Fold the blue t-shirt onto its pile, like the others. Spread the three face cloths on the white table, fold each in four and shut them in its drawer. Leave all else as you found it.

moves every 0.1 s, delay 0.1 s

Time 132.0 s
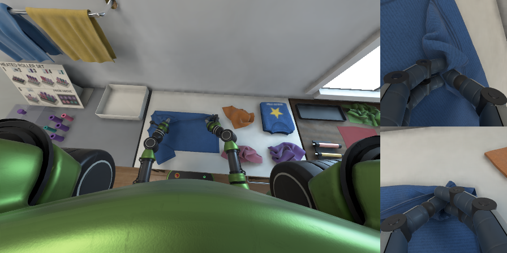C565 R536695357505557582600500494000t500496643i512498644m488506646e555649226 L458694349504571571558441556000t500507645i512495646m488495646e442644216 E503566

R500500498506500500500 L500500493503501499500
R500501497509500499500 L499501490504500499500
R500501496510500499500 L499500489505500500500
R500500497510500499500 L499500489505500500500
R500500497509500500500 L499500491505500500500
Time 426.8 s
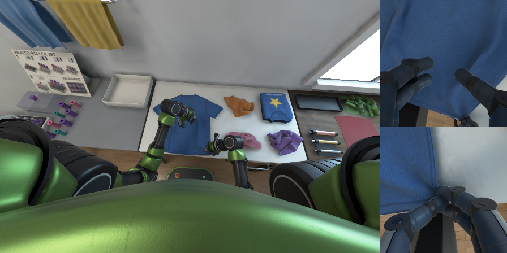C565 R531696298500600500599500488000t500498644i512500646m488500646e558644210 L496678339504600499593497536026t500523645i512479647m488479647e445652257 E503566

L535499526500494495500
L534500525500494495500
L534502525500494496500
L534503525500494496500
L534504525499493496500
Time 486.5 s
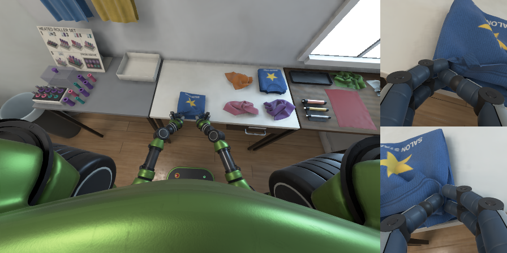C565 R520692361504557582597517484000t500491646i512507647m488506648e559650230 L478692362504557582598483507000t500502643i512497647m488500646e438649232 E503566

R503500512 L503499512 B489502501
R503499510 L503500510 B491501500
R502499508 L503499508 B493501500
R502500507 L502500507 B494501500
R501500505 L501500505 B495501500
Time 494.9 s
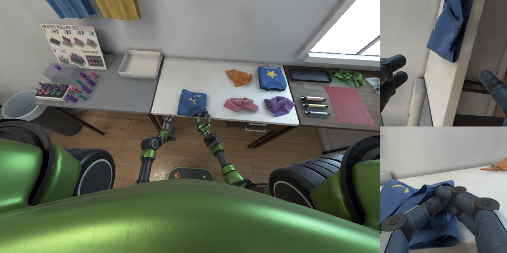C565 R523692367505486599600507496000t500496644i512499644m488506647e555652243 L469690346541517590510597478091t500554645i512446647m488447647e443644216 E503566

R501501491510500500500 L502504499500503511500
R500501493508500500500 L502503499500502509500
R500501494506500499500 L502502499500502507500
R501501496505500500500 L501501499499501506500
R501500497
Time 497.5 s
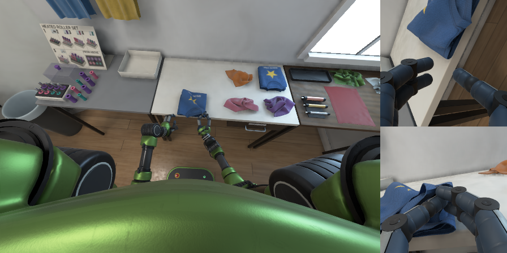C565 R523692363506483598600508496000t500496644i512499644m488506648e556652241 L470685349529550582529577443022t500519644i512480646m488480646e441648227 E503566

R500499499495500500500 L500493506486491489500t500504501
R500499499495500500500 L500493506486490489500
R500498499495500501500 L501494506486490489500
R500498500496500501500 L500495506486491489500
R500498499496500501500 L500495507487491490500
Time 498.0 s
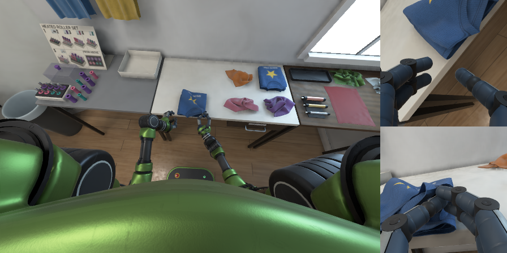C565 R523692363506491599600508495000t500496644i512499644m488506648e557651237 L471682352526562574550557435028t500523645i512478647m488478647e443650236 E503566

R500498499495500500500 L500496507487491490500
R500498499495500500500 L500497507487490489500
R500498499495500501500 L500497506486490489500
R499498499495500501500 L501498506486490490500
R499498499495500501500 L501498507486489492500
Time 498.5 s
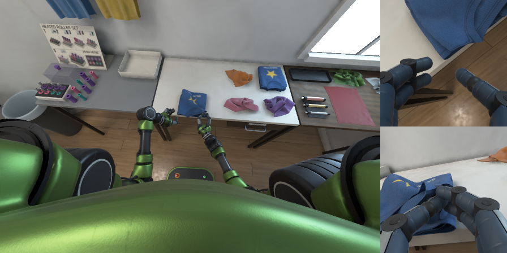C565 R523692363506499600599509494000t500496644i512499644m488506648e557651234 L471681355527572563568532434028t500523645i512478647m488478647e443652246 E503566

R500498499496500500500 L502499507486487494500
R500499500496500500500 L502498508486485495500
R500498500496500500500 L503499507485485496500
R500498499495500501500 L504500508485485496500
R500498499495500501500 L505500508486485496500
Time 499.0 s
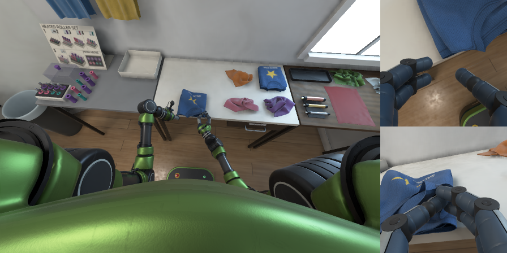C565 R523691363506506600599509494000t500496644i512499644m488506648e558651232 L471681359522583551583511446028t500523645i512478647m488478647e443652255 E503566

R500498499495500501500 L505501509486485496500
R500498499495500500500 L505501509486485496500
R500498499495500500500 L505502509485485495500
R500499500495500501500 L506501510485485495500
R500499500495500501500 L506502510486485496500
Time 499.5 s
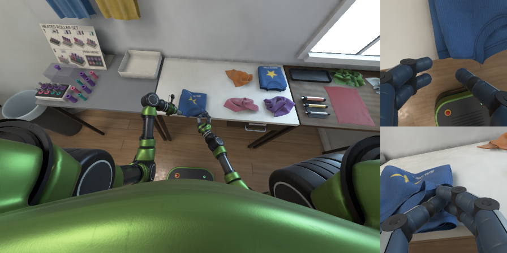C565 R523691363506514599599509493000t500496644i512499644m488506648e558650230 L474682363518592535594495467028t500523645i512478647m488478647e444651264 E503566

R500498500496500501500 L506503510486486496500
R500498499496500500500 L506503509487486496500
R500498499496500500500 L506503509488487496500
R500498499496500500500 L505503508489489497500
R500498499497500501500 L505503508491490497500
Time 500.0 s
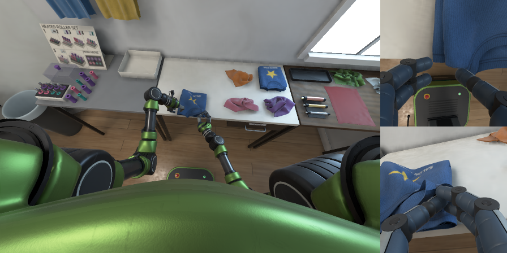C565 R523691363506521598599510492000t500496644i512499644m488506648e559650229 L476684367518597518598484490028t500523645i512478647m488478647e445650273 E503566

R500499499497500501500 L504503506492491498500
L503502505493492498500
R500499500498500500500 L503502504494494498500
L502501503495495498500
R500499500499500500500 L502501502497496499500
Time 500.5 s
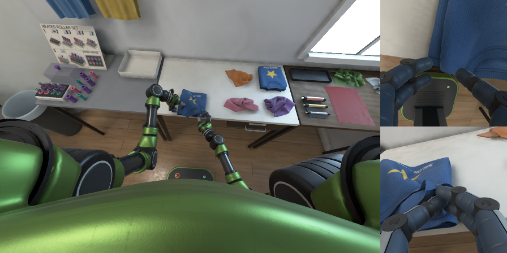C565 R523691363505525597599510492000t500496644i512499644m488506648e559650229 L478686370519598508598480505028t500523645i512478647m488478647e445648279 E503566

R500499499
L500500500499499500500
L500499499
hold
hold
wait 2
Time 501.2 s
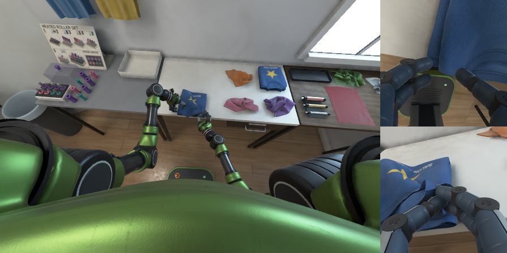C565 R523690363505526597599510492000t500496644i512499644m488506648e559650229 L479686370520598506598480508028t500523645i512478647m488478647e445648280 E503566

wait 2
L501501499
L503503500
L505507500
L506509501
L506510501
L504510501
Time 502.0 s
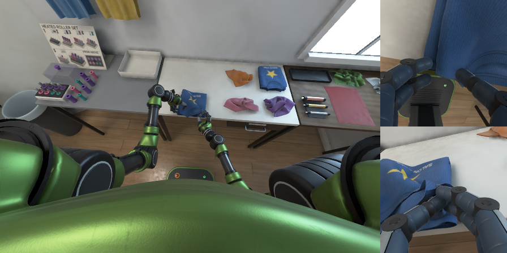C565 R523691363505526597599510492000t500496644i512499644m488506648e559650229 L480689371520598506598480508028t500523645i512478647m488478647e445648280 E503566

L502511500
L500511499
L500510499
L500508499
hold
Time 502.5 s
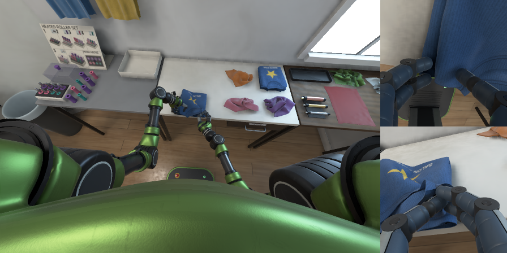C565 R523690363505526597599510492000t500496644i512499644m488506648e559650229 L481694371520598506598480508028t500523645i512478647m488478647e446648280 E503566

hold
L500500499
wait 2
Lt500495500i500505500m500506500
hold
L500500499t500495500i500505500m500506500
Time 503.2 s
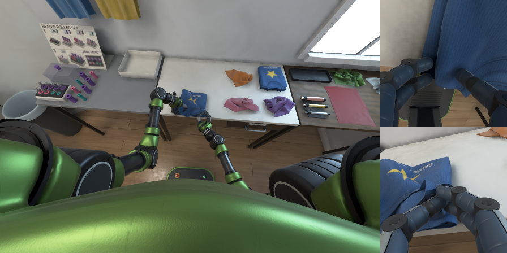C565 R523691363505526597599510492000t500496644i512499644m488506648e559650229 L481695371520598506598480508024t500521645i512480647m488480647e446648280 E503566

Lt500495500i500505500m500506500
Lt500495500i500505500m500506500
Lt500495500i500505500m500506500
Lt500495500i500505500m500506500
Lt500495500i500505500m500506500
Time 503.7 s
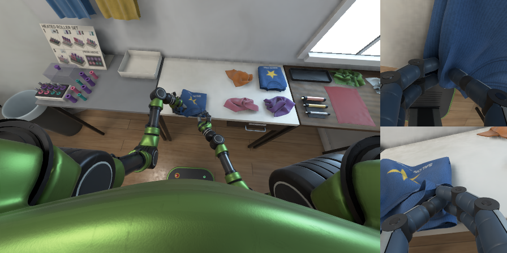C565 R523690363505526597599510492000t500496644i512499644m488506648e559650229 L481695371520598506598480508009t500514645i512487647m488489647e446648280 E503566

Lt500495500i500505500m500506500
Lt500495500i500505500m500507499
Lt500494500i500506500m500507499
Lt500494500i500506500m500507499
Lt500498499i500507499
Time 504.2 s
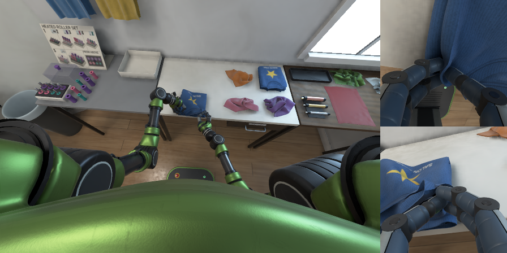C565 R523691363505526597599510492000t500496644i512499644m488506648e559650229 L481695371520598506598480508000t500510647i512492648m488494648e446648280 E503566

Lt500492496i500507497m500508497
Lt500481490i500514493m500515492
Lt500472485i500520489m500521488
Lt500471483i500522488m500523487
L501500499
L501501499
L501501499
L501501499
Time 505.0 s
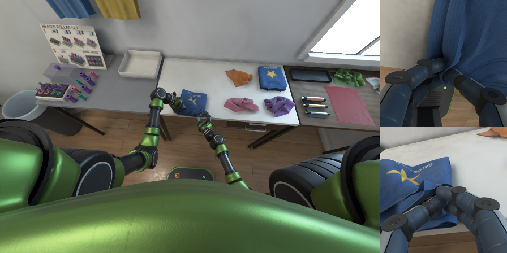C565 R523691363505526597599510492000t500496644i512499644m488506648e559650229 L481695371520598506598480508000t500508646i512495647m488496648e446648280 E503566

hold
hold
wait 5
R499497500497499500500 L500497500
R499495502495500500500 L499493500
R499492503492500501500 L499488501
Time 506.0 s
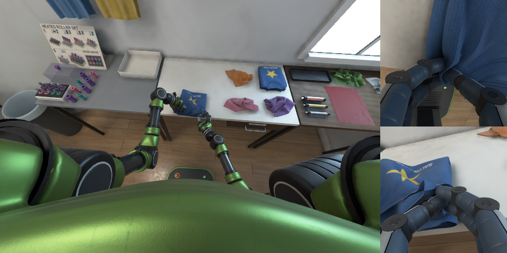C565 R523690363505527596599510492000t500496644i512499644m488506648e559650229 L482695371520598506598480508000t500508646i512495647m488496648e446648280 E503566

R499490504491500501500 L499485501
R500488505489500501500 L499483501
R500489505489500500500 L499483501
R500491504490500500500 L499485501
R501493503492500500500 L499487500
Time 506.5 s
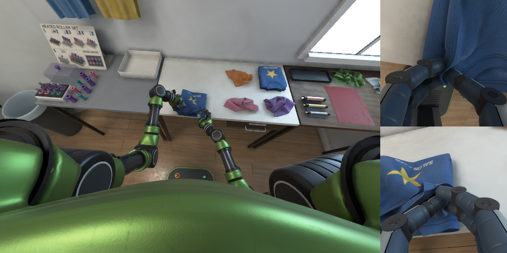C565 R522686365504540591599510491000t500496644i512499644m488506648e558650230 L481689372520598506598480508000t500508646i512495647m488496648e446647281 E503566

hold
R501497500498501500500
hold
L500499500
hold
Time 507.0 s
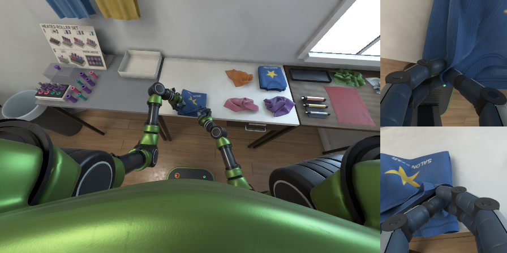C565 R523685366505547588599509490000t500496644i512499644m488506648e558651231 L481686372520598506598480508000t500508646i512495647m488496648e446647282 E503566

R499499499 L500498499
R499495500497500501500 L500495499501500500500
R499490501495500501500 L500491499502499500500
R499483503491501502500 L499485499504499501500
R499478505487501503500 L499479499505498501500
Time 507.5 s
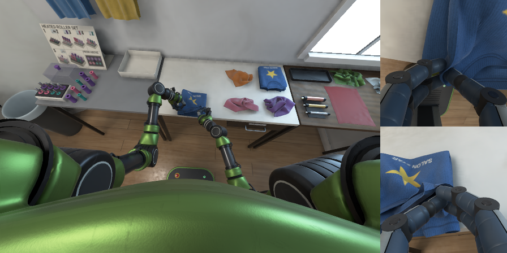C565 R522684366505549587599509489000t500496644i512499644m488506648e557651232 L481684372520598507598480508000t500508646i512495647m488496648e446647281 E503566

R500474506484502503500 L499475500506498502500
R500472507483502503500 L499474501506497502500
R500472507482502503500 L499473501506497502500
R500472508482502503500 L499473502506497503500
R500472508482503503500 L499473502507497504500
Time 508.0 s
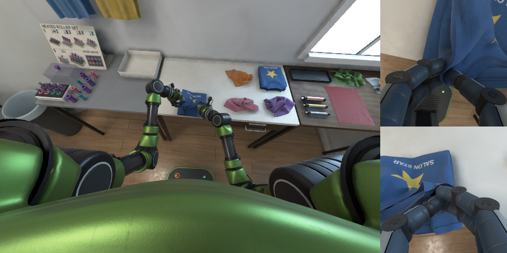C565 R522673369503568573598511485000t500496643i512499644m488506648e555652242 L480674373517597516598481510000t500508646i512495647m488496648e446648279 E503566

R499472509483503502500 L500473502507498504500
R499473509483502502500 L500474502507498504500
R499474509484502502500 L500475503506497504500
R500479507487502502500 L500480503505498504500
R500485505490502501500 L500485502504498503500
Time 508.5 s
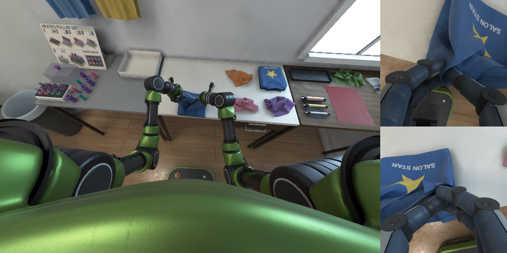C565 R522661373503586552597510479000t500496643i512499644m488506648e551651262 L480662374510596527598486513000t500508646i512495647m488496648e447648279 E503566

R500492502
L500495499
L500498499
hold
hold
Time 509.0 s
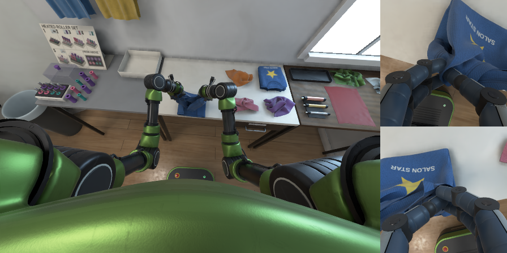C565 R522658374503590544597509476000t500496643i512500644m488506647e550649270 L480658375507595530598488514000t500508646i512495647m488496648e448648280 E503566

hold
B501500500
B506500500
B514500500
B523500500
B531500500
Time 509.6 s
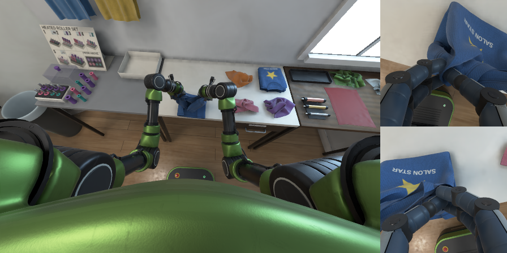C565 R522657375503590544597509476000t500496643i512500644m488506647e550649270 L480658376507595531598488514000t500508646i512495647m488496648e448648281 E503566

B539500500
R500500501 B545500499
B550500499
B553500500
B555500500
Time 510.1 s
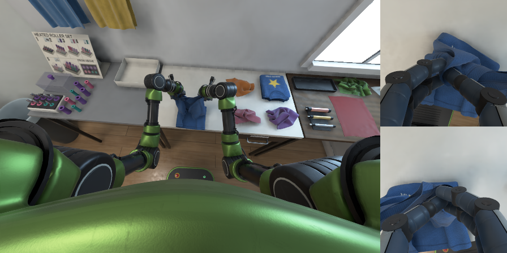C565 R521658375503590544597509476000t500496643i512500644m488506647e550649267 L480658376507595530598488514000t500508646i512495647m488496648e447648278 E503566

B555500499
B554500499
B552500500
B549500500
B544500500
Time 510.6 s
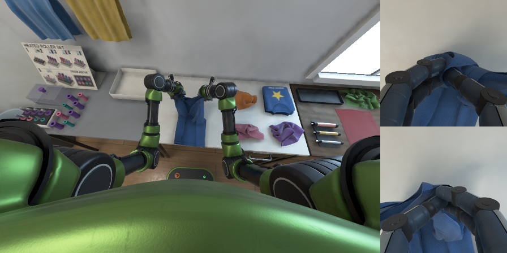C565 R521658374503590544597509476000t500496643i512500644m488506647e550649266 L480658375507595530598488514000t500508646i512495647m488496648e447648277 E503566

B538500500
B530500500
B522500499
B513500499
hold
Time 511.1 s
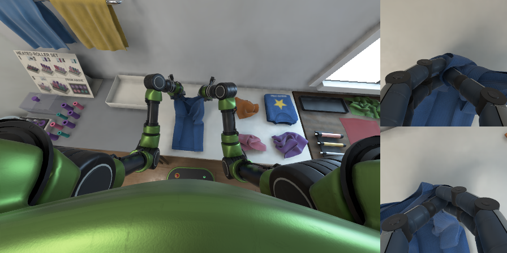C566 R521658373503590544597509476000t500496643i512500644m488506647e550649267 L480658374507595530598488514000t500508646i512495647m488496648e447648278 E503566

hold
hold
hold
hold
hold
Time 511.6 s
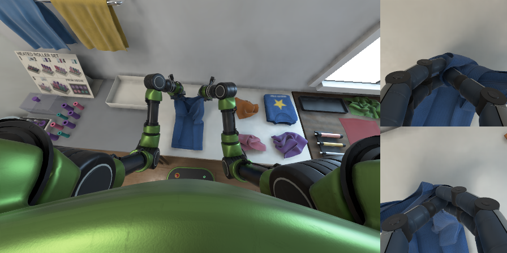C565 R521658374503590544597509476000t500496643i512500644m488506647e550649270 L480658375507595530598488514000t500508646i512495647m488496648e448648280 E503566

hold
hold
hold
hold
hold
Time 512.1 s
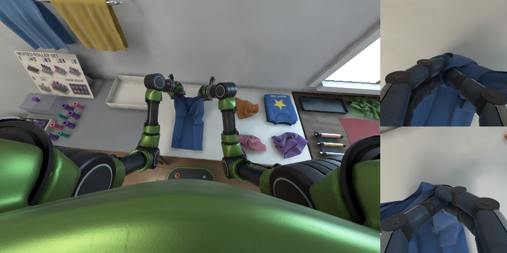C565 R521658374503590544597509476000t500496643i512500644m488506648e550649270 L480658375507595530598488514000t500508646i512495647m488496648e448648280 E503566

R500500500 L500500500
R500502502499500500500 L500502502499500500500
R499505506498500500500 L500505506498500501500
R499510512496500500500 L500509511497500502500
R499515517495500501500 L499513516496500502500
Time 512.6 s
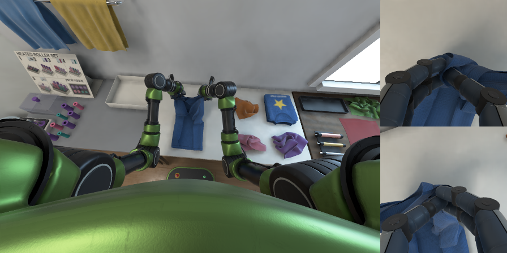C565 R521659376503590542597508476000t500496643i512500644m488506647e550649271 L480660377506596529598489514000t500508646i512495647m488496648e448647281 E503566

R499519521494499501500 L499518520495499503500
R499523522493499501500 L499520522494499503500
R499524522492499501500 L499522522493499503500
R499525522492500500500 L499522522493500503500
R500525521491500500500 L499523521494500502500
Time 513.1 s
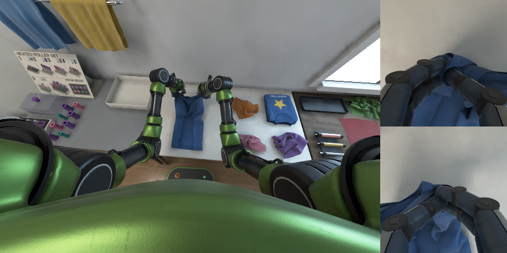C565 R521669385501595532597507476000t500496643i512500644m488506647e549645281 L479669386502598519599495516000t500508646i512495647m488496648e449644290 E503566

R500526520491500501500 L499524521494500501500
R500527519491500501500 L498525520494500500500
R500528518491500501500 L499526519494500500500
R501529517491500500500 L499526518494500500500
R501529515491500500500 L499526516494500500500
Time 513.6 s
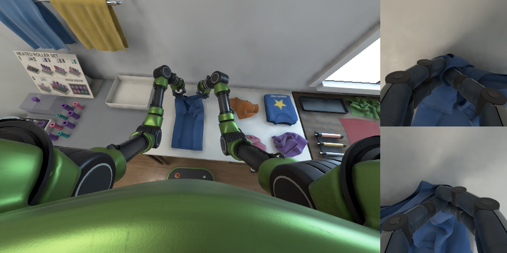C565 R521682394501598517597504475000t500496643i512500644m488506647e548639293 L479681395500600509599498516000t500508646i512495647m488496648e450638301 E503566

R500527513492500500500 L499525515495500500500
R500524511494500501500 L499523512496500500500
R500519508496500501500 L499517509497500500500
R500513504497500500500 L499511505498500500500
R500507501 L500506502
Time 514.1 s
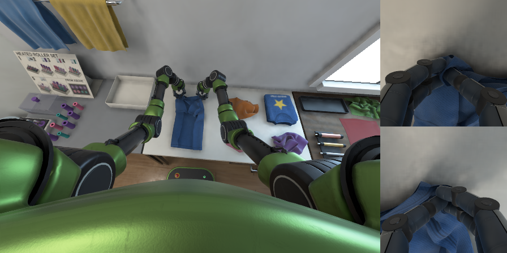C565 R521694399500600506597502475000t500496643i512500644m488506647e547631305 L478691401500600501599500516000t500508646i512495647m488496648e451630311 E503566

hold
hold
hold
R500499501499500500500 L499497502
R501500503498500500500 L498496504
R501500505497500500500 L497495507
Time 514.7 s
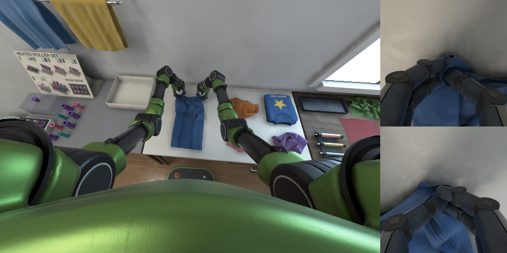C565 R521695400500600505597501475000t500496643i512500644m488506647e547630307 L478693402500600500599500516000t500508646i512495647m488496648e451629313 E503566

R502500506497500500500 L496495507
R501500505497500500500 L496495507
R501499504 L497496505
R501499501499500500500 L498497503
hold
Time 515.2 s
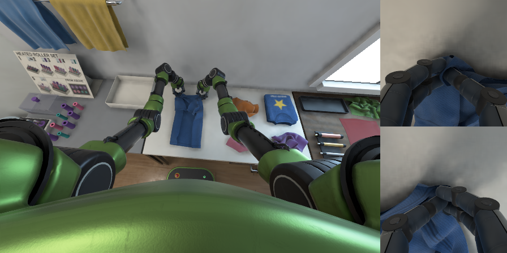C565 R521696403500600501597500475000t500496643i512500644m488506647e547624313 L477691405500600500599500516000t500508646i512495647m488496648e450626316 E503566

hold
hold
R500499499
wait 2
Rt500517490i500490494m500481490 Lt500476486i500518490m500519489
Rt500504496i500502498m500495495 Lt500491494i500505495m500505495
Rt500488501i500514501m500510498 Lt500508499i500490499m500489499
Rt500482502i500519502m500513499 Lt500514500i500485499m500484499
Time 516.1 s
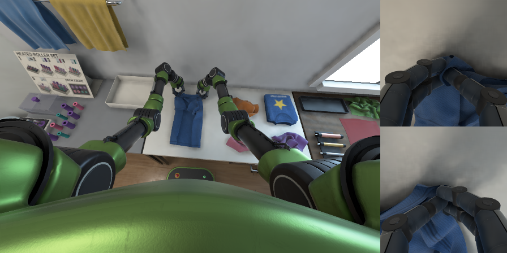C565 R521696403500600500597500475000t500496643i512501644m488506647e547623313 L476691406500600500599500516000t500508645i512494647m488495647e450625317 E503566

Rt500480503i500517503m500515500 Lt500516501i500484500m500483500
Rt500489502m500509501 Lt500510501i500490501m500490501
Rt500497501 Lt500503500i500496500m500496500
hold
Rt500501500 Li500501500m500501500
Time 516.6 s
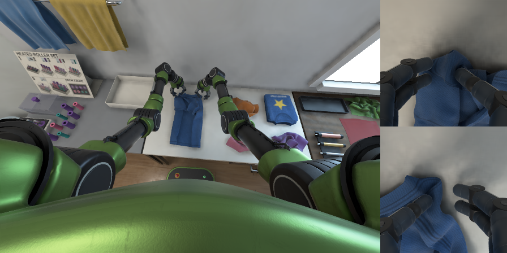C565 R521696403500600500597500475026t500478646i512520647m488521646e547623313 L476691406500600500599500516027t500523645i512479646m488478646e450625317 E503566

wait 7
R500499498
hold
hold
hold
R501495498 L500495499
R501491498 L500491499
R501485498 L500485499
R500481498 L500482498
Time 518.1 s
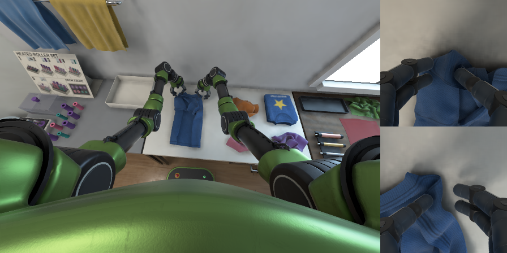C565 R521694403500600500597500475026t500478646i512520647m488521646e547624313 L476689406500600500599500516026t500522645i512479646m488479647e450625317 E503566

R501478499 L500480498
R502477498 L500481498
R505478495500499500500 L501484493
R507481490500498500500 L503487486500501500500
R511483484499497500500 L505491475
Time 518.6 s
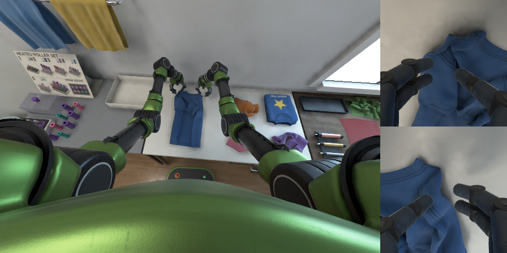C565 R523685402500600501597500476026t500478646i512520647m488521646e547626311 L477681405500600500599500516026t500522645i512479646m488479647e450626316 E503566

R515485478499496500500 L507492468500502500500
R518487474500496500500 L508494463
R518489473500497500500 L509496462499502501500
R517492473500497500500 L509499463
R516494474499497500500 L510502466
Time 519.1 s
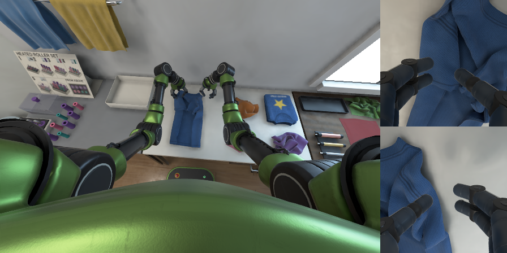C565 R529679392500600501598500481026t500478646i512520647m488521646e550633303 L480678390500600500599500513026t500522645i512479646m488479647e450636304 E503566

R516496473499497500500 L512506469
R515497473499497500500 L513509471
R514498475 L514511474
R512498477500498500500 L512511477
R509499482500498500500 L510509482
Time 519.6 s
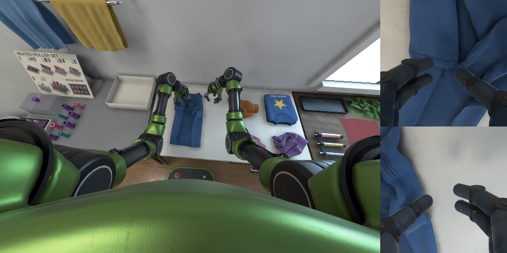C565 R536677381500600500599500485026t500478646i512520647m488521646e553639294 L485682377499600500599501513026t500522645i512479646m488479647e451642293 E503566

R507499487 L507507487
R504499493 L504504493
hold
hold
hold
L500501502
